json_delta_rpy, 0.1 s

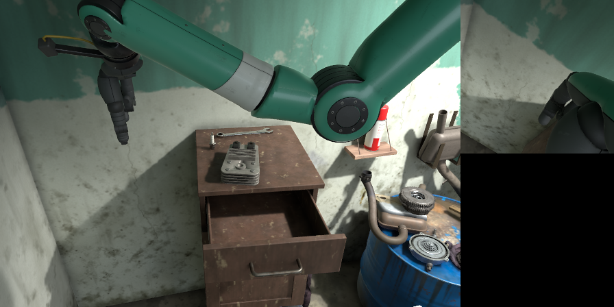R 371 603 994, 0 1 -100, 100 -1 0, 52, tips 22 8 153, 22 106 154, 8 55 93. Camera -307 542 1297, 84 -20 -50, -24 -97 0

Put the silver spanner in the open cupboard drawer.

{"arm": {"position": {"x": 9.7, "y": -13.3, "z": -3.4}, "grip": 0.31, "thumb": {"thumb_x": 1.0, "thumb_y": 3.3, "thumb_z": -7.0}, "index": {"index_x": 2.1, "index_y": -4.9, "index_z": -7.7}}}
